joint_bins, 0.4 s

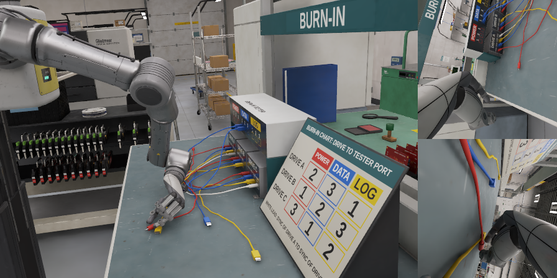R joints 70 19 -124 87 93 -103 130, 408 -259 21, -75 -44 -49, 47 -88 5, 9, tips 16 33 134, 16 69 135, 7 47 80, -11 44 71. L joints -18 88 -18 113 16 -20 22, 509 588 206, 34 46 -82, -80 59 0, 15, tips 15 -29 134, 17 -72 135, 7 -47 80, -11 -43 71. Torso joints 908. Base. Camera 459 -1206 523, 12 95 -28, 99 -15 -7

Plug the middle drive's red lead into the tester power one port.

124 125 127 119 126 128 121 10 129 132 128 129 124 128 128 128 128 128 128 128 132 128 125 128 129 126 127 37 128 128 128 128 128 128 128 128 128 128 128 128 128 128 128 128
